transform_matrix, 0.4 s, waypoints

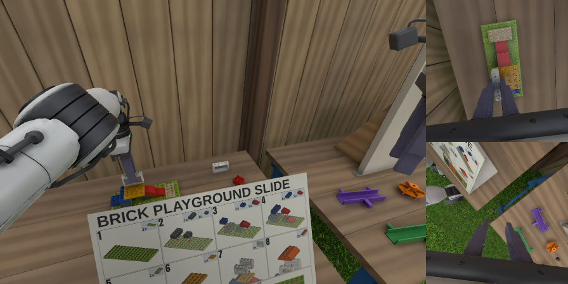R 481 -304 323, 0 0 -100, 91 -41 0, 38. L 617 329 88, 0 0 -100, -93 -38 0, 14. Base. Camera 158 9 553, 83 9 -56, 11 -99 0
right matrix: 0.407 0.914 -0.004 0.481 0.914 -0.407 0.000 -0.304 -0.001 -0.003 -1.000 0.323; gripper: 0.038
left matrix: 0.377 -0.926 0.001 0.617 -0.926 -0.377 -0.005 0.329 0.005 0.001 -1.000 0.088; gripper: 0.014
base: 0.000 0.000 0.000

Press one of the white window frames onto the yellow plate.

left matrix: 0.377 -0.926 0.001 0.617 -0.926 -0.377 -0.005 0.329 0.005 0.001 -1.000 0.077; gripper: 0.000
